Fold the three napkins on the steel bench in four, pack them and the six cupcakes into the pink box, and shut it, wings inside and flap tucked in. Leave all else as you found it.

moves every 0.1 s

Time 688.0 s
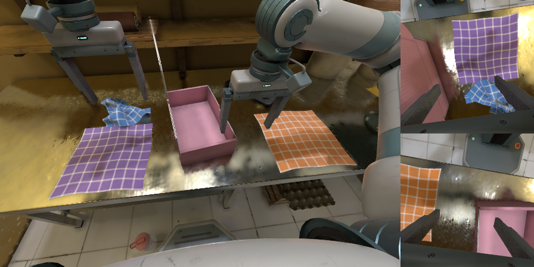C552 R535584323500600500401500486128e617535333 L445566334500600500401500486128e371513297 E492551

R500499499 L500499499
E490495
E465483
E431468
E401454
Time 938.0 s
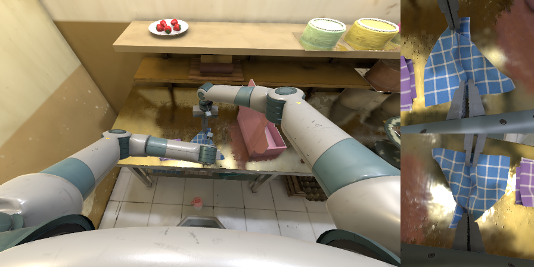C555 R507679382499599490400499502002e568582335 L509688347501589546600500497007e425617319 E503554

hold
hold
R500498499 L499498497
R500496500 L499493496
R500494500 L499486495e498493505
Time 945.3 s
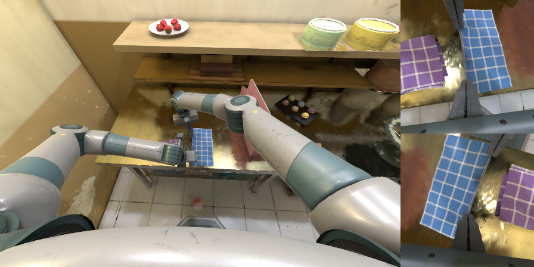C555 R489685377517598490403515483002e535586330 L488684337517592536598483497002e393604315 E503554

R494507495502508509500 L494508495500500510500
R496504496501505506500
hold
hold
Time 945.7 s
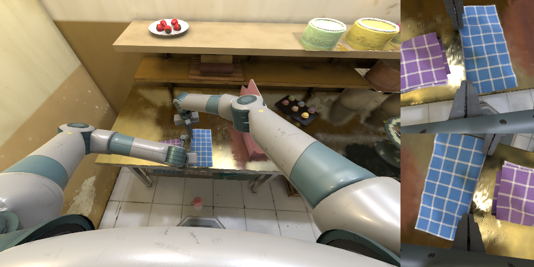C555 R487687376510599491401509488002e540586331 L487686336511593536599489497002e397605317 E503554

L500500499
R501499499
hold
R501499499501500500510 L500499499500500500510
R499499499501500500508 L498499499500500500508
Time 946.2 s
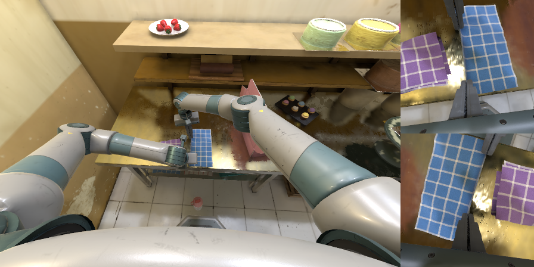C555 R487687376510599491401509488009e541586331 L487686336511593536599489497009e397605317 E503554

R497500499501500500509 L496500499500500500509
R495500499 L495500499
R494500499 L494500499
R492498499 L494498499
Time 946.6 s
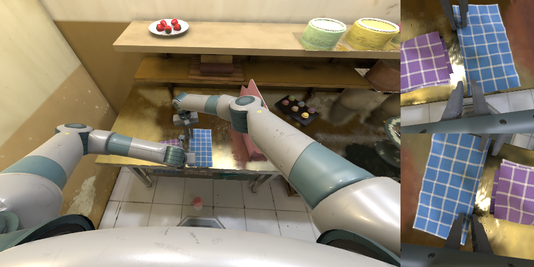C555 R486687376510599491401509488018e539587330 L485687336511593536599489497018e395605316 E503554

R492497498 L493497499
R493495499 L493496500
R496491498500500500505 L493492500500500501505
R498483498 L494486500
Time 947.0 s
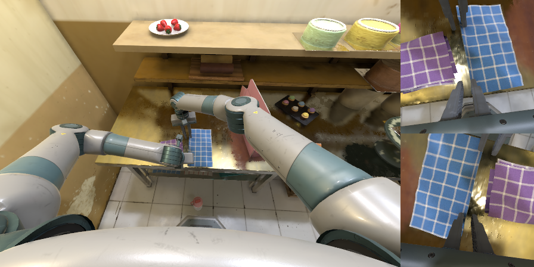C555 R483686376510599491401509488023e536587330 L482686336511593536599489497023e393604315 E503554

R500476498500500500503 L495478500500500500503e493486505
R502472497 L495472500e491483505
R503473497500500501500 L492469502500499500500e490480505
R503479496500498501500 L490469503500498500500e488481503
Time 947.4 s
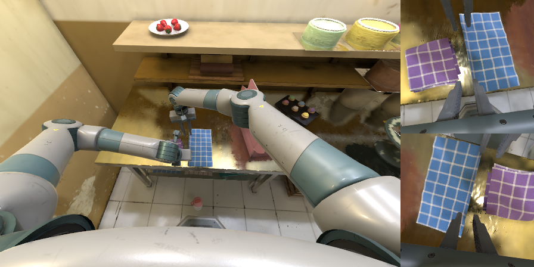C555 R483678376510599491401509488026e540582332 L480678337511593536599489497026e390599317 E503554

R504486495500495502503 L487471504500497499504e485480501
R506490494500492502500 L483472506500496499500
R508492494500489503500 L479472508500494498500
R509492493500486504500 L476472511500492498500
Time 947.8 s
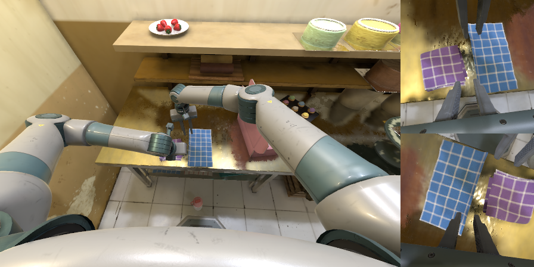C555 R484674374509599492402507481029e546579334 L474668339511593536599488501030e384592316 E503554

R510492493500483505504 L474472511500490497504
R511493492501481505500e526495504 L472472513501489497500
R511493492501480505500e524494504 L471471513501489497500
R512495491501479505500e524494503 L469471514500488496500
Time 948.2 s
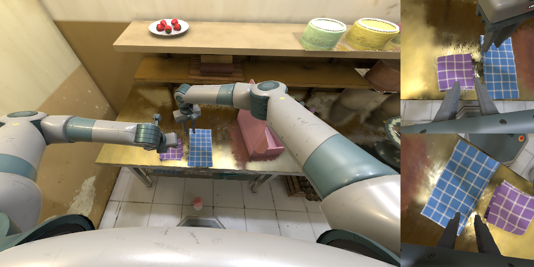C555 R488672372504600495408502461033e555577336 L465659343510592538598484513034e375586312 E503554

R512495492500478505503 L469471514500488496504
R512496492500478504500 L469470514500487496500
R511497492501478503500 L471470513500488496500e475476484
R511498491501479503500 L472468512501488496500e478476485
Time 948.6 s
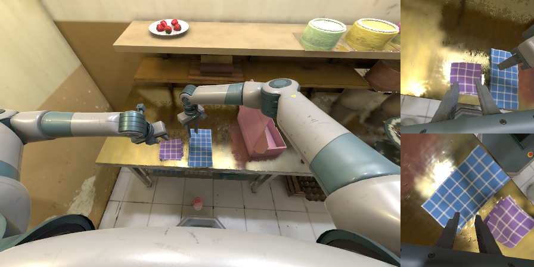C555 R491671370501600496421498438036e563576337 L454649348509592539594479527038e366578306 E503554

R510499491501480502503 L472466512501489496500e479475484
R511499492501481501500 L473464511501489496500
R510501491501481500500 L472460511501489496503
R510502491501480500500 L472456512502488496500
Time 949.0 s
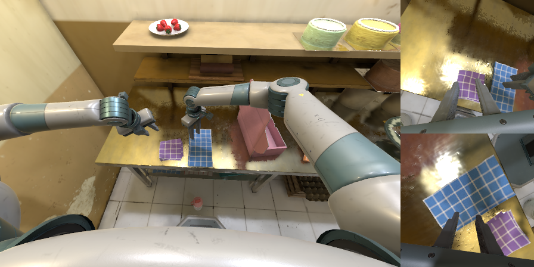C555 R494671368500600497438498422039e568575337 L444637352508591541588474539038e358569300 E503554

R510504490501479501500 L471453512503487496500
R510504490501478501500 L470450512504487496500
R511505490501478500503e508499499 L470449511505487496503e483475479
R510506490501478500500e507499500 L470449511505487496503e485475478
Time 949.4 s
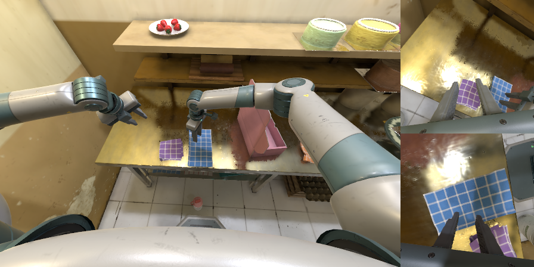C555 R498673365500600498459498409041e572575337 L434621357506589546580468551041e352562293 E503554

R510506491501479500500 L472450511505487496500e486477481
R509506491501480500500 L473453510505488496500
R509505492501482500500 L476456510504489496500
R508505492501484501500 L479461508504490497500
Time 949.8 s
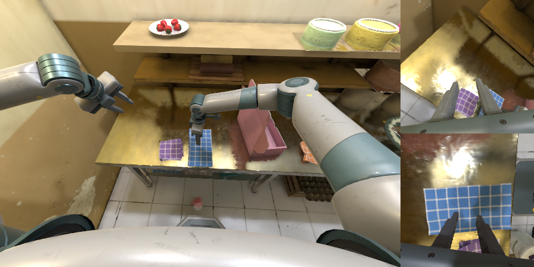C555 R501675362500600500482500402042e575574337 L425606360504586551571461559041e348554286 E503554

R506504493500487501500 L482466507503491497500
R505503495500489500503 L487473505503493498500
R503502496500492500500 L491481503
hold
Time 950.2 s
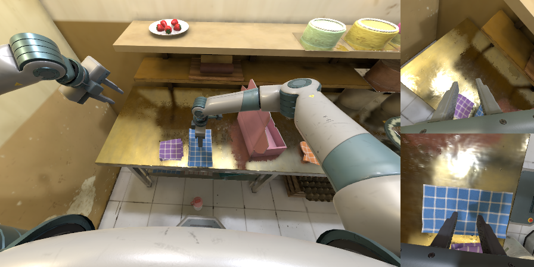C555 R502677361500600500496500400045e577575336 L419596363502584554564457564041e346552283 E503554

L499495500501499500500
hold
hold
hold
